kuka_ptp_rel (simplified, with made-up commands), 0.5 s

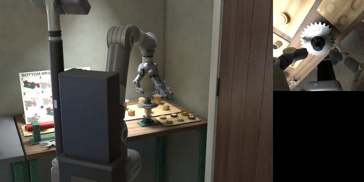R joints -1 13 2 92 -27 89 77, 575 26 168, 1 0 -100, -17 -99 0, 47, tips 0 -36 158, 30 125 157, 0 34 160, -30 123 159. Torso joints 561. Base. Camera -1137 -600 683, 89 36 -26, 37 -93 -1

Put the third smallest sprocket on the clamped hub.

PTP_REL {A1 -1.27, A2 -0.82, A3 0.92, A4 -1.60, A5 -0.08, A6 -1.26, A7 -0.35}
GRIP(83.6)
SET_thumb({thumb_x 0.0, thumb_y -20.4, thumb_z 17.6})
SET_middle({middle_x 0.0, middle_y 18.2, middle_z 16.8})
SET_ring({ring_x 0.0, ring_y 0.9, ring_z -1.0})
